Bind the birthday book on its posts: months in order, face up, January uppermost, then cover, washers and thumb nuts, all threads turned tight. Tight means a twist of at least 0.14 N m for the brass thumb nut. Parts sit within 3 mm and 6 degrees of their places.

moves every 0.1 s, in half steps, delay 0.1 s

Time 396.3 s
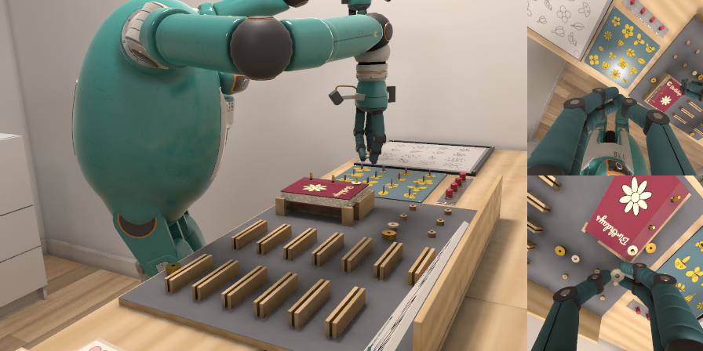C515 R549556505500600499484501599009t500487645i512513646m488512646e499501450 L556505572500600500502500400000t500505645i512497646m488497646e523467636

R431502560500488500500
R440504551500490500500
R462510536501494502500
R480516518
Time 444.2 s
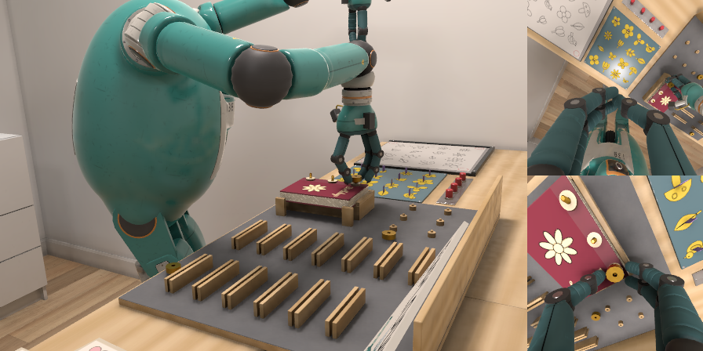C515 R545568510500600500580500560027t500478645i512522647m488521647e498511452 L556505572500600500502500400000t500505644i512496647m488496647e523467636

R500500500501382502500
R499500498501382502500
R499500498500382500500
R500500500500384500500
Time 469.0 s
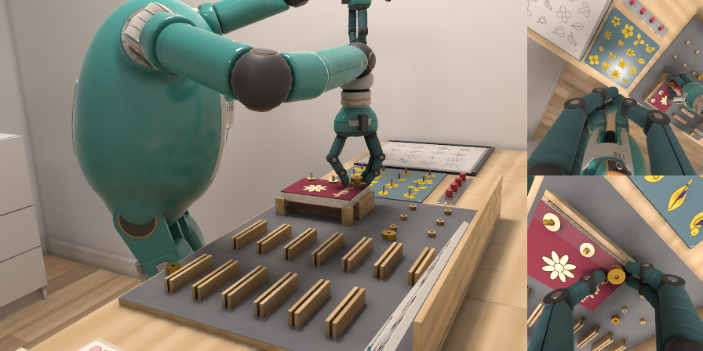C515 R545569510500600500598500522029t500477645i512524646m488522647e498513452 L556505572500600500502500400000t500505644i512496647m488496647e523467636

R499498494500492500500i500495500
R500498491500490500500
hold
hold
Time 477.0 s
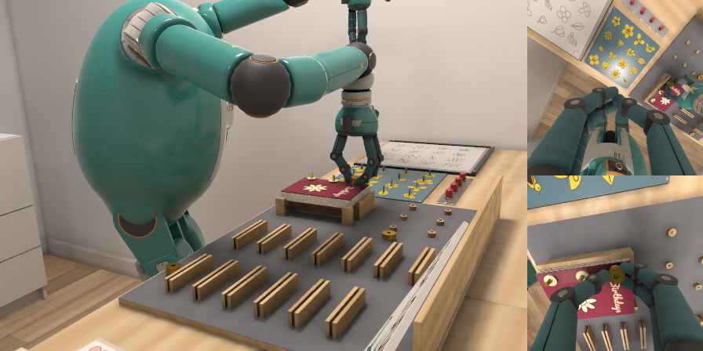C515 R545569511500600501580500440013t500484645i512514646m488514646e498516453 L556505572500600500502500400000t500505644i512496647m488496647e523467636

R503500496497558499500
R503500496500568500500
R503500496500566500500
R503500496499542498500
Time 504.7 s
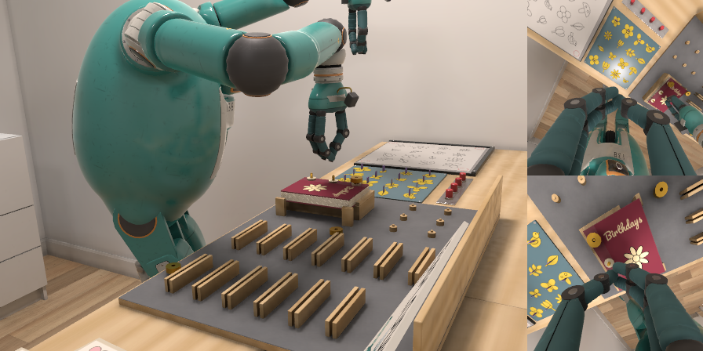C515 R532557515500600500417500444000t500495645i512505647m488505646e497507450 L556505572500600500502500400000t500505644i512496647m488496647e523467636

R500494487500554500500t500489500i500510500m500510500
R499494474500570500500t500483500i500515500m500516500
R496498460500580500500t500485500i500515500m500515500
R496500449500586500500
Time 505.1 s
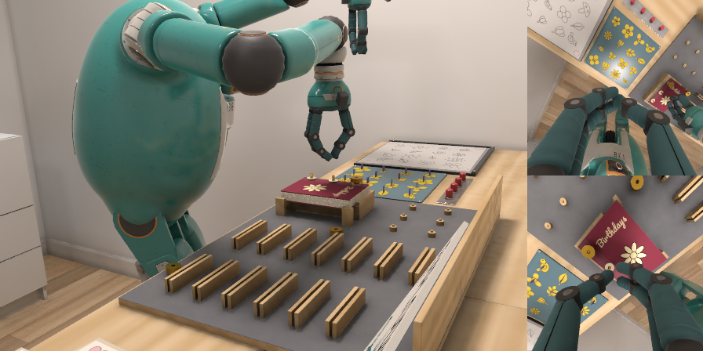C515 R531556512500600500402500479009t500487645i512512646m488512646e495506448 L556505572500600500502500400000t500505644i512496647m488496647e523467636

R497500444500586500500
R497500444500586500500
R497500446500586500500
R497500448500588500500
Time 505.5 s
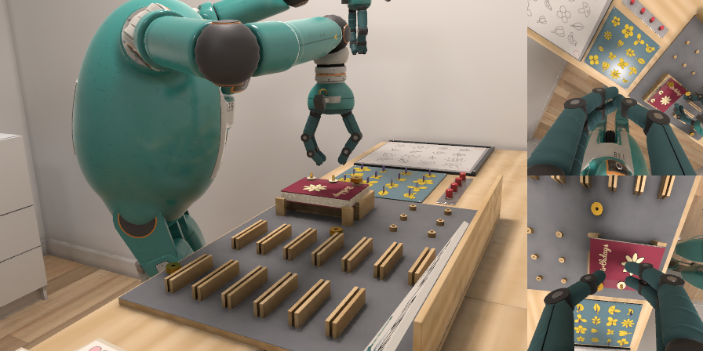C515 R531556501500600500410500543027t500478645i512522646m488522646e485502442 L556505572500600500502500400000t500505644i512496647m488496647e523467636

R497500448498588501500
R496500451498586501500
R498500454499586498500
R498500454499586498500
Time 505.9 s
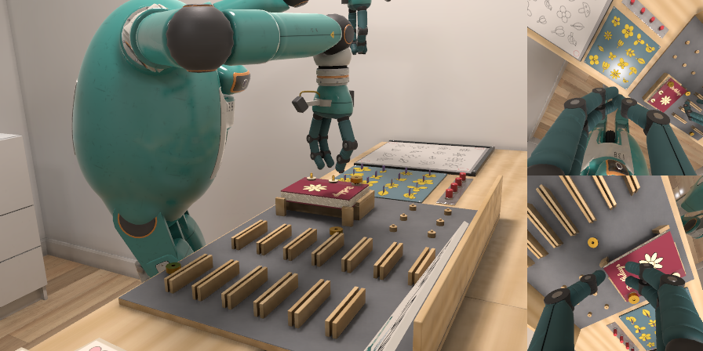C515 R530556489499600500456500590027t500478645i512522646m488522646e476496437 L556505572500600500502500400000t500505644i512496647m488496647e523467636

R496500455500586500500
R497502457500584500500
R498508459498576501500
R497516466498564501500
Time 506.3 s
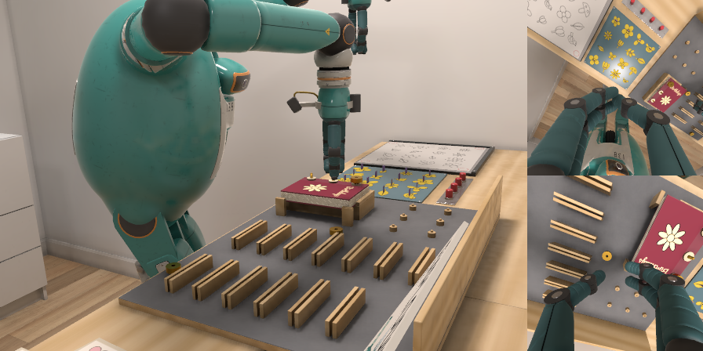C515 R530556479500600500520500598027t500478645i512522646m488522646e469490435 L556505572500600500502500400000t500505644i512496647m488496647e523467636

R499538479500540500500
R500556491500518500500e504516500
R499552498e507520501
R500536500
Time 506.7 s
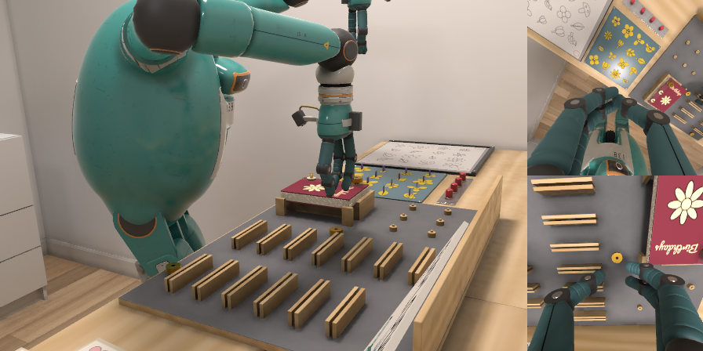C515 R529564474499600500551500586027t500478645i512522646m488522646e468491435 L556505572500600500502500400000t500505644i512496647m488496647e523467636

R498518501
hold
hold
hold
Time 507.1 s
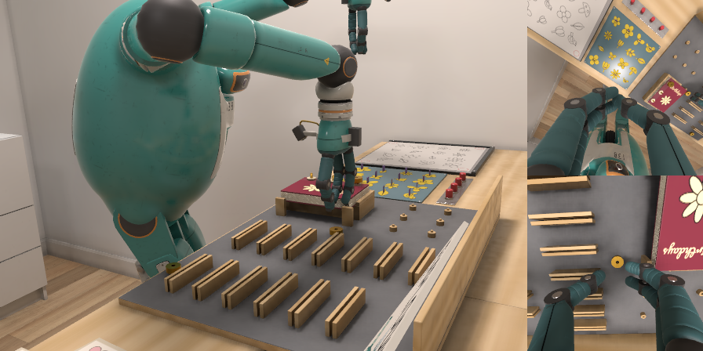C515 R529569474499600500551500586027t500478645i512522646m488522646e468493435 L556505572500600500502500400000t500505644i512496647m488496647e523467636

R500500500
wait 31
R500512500t500499500m500501500
R501524502t500503500i500497500m500498500
R501538502t500501500i500499500m500499500
R501546502t500502500i500498500m500498500
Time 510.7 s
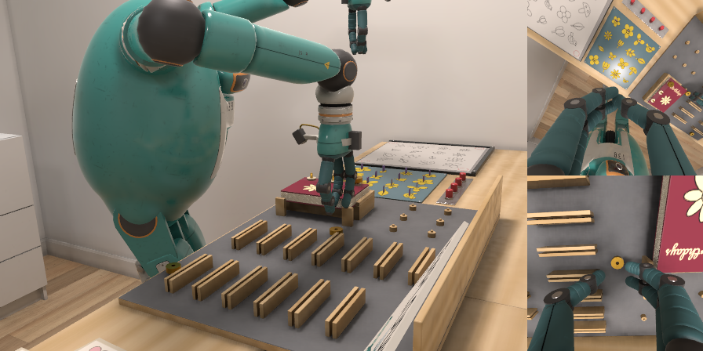C515 R529572474499600500551500586026t500479645i512521646m488521646e469496435 L556505572500600500502500400000t500505644i512496647m488496647e523467636

R501542502t500499500i500500501
R501534502i500500501
R501526502i500501500
R498520501t500503500i500495499m500497500
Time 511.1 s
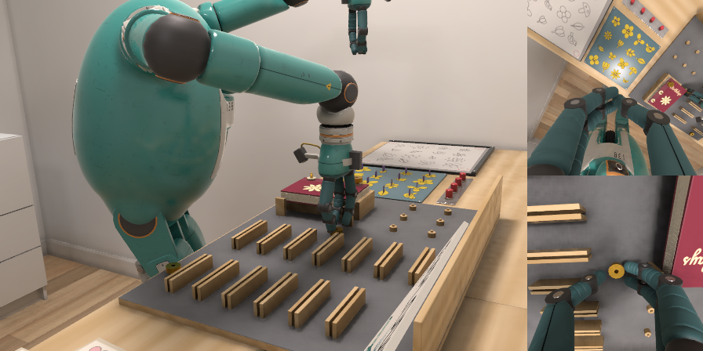C515 R530580475499600500551500586025t500479645i512521647m488520646e470500435 L556505572500600500502500400000t500505644i512496647m488496647e523467636

Ri500493499m500496500
R500504500t500504501i500494500
Rt500504500i500495500m500496500
Rt500499500i500499500m500496500
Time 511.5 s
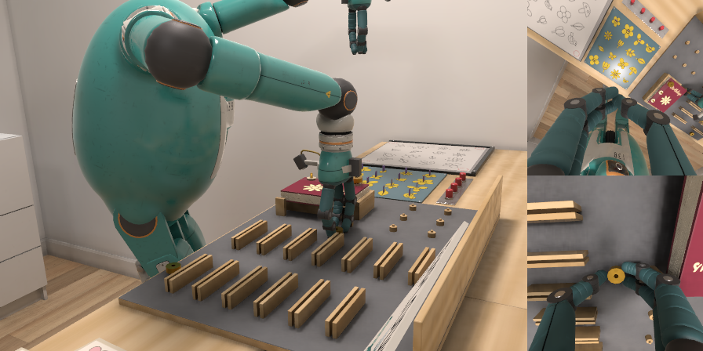C515 R529583475499600500551500586019t500481645i512517647m488517646e470502436 L556505572500600500502500400000t500505644i512496647m488496647e523467636

Rt500502499i500498499m500501500
Rt500505498i500496498m500498499
Rt500509497i500494498m500497498
R499500498t500510497i500492498m500495498
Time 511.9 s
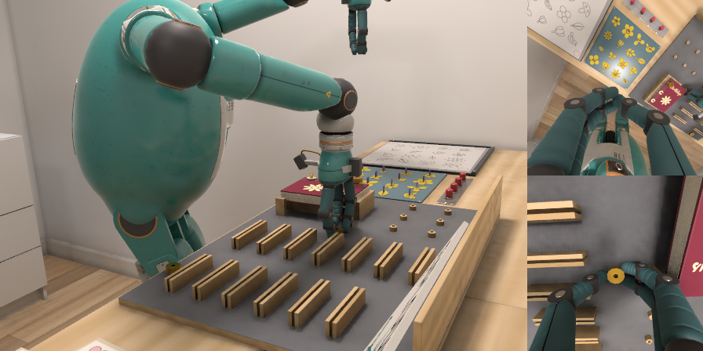C515 R530583475499600500551500586018t500481645i512516646m488516646e470502436 L556506572500600500502500400000t500505644i512496647m488496647e523467636

R499486498t500508497m500494498
R500470500t500507498
R501448502
R500430500
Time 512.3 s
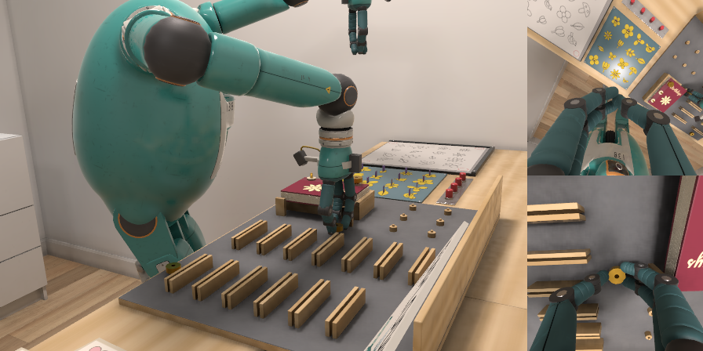C515 R529580475499600500551500586016t500483645i512515647m488516646e470500435 L556505572500600500502500400000t500505644i512496647m488496647e523467636

R502412499
R502404504500494500500
R501422517500466500500
R502450532501436502500
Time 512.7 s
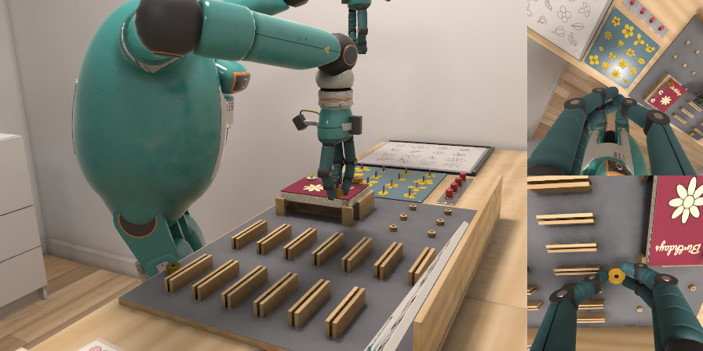C515 R530561475500600500549500587016t500483645i512515646m488516646e468490435 L556505572500600500502500400000t500505644i512496647m488496647e523467636

R503476543501418502500
R504494545500412500500
R503500547502410499500
R503500547503410501500
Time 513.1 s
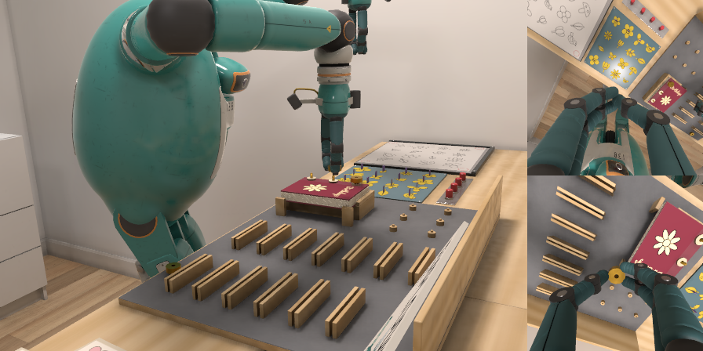C515 R530555483500600500494500600016t500483645i512515646m488516646e472492436 L556505572500600500502500400000t500505644i512496647m488496647e523467636

R502502546501410502500
R503502547500410500500
R503500547500410500500
R502498546500410500500
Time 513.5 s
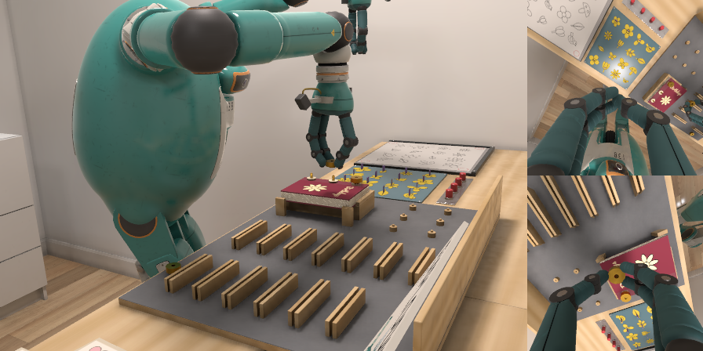C515 R530555495500600500426500567016t500483645i512515646m488516646e482500440 L556505572500600500502500400000t500505644i512496647m488496647e523467636

R502500546503408501500
R503500547503410501500
R503500547500410500500
R502500546500410500500
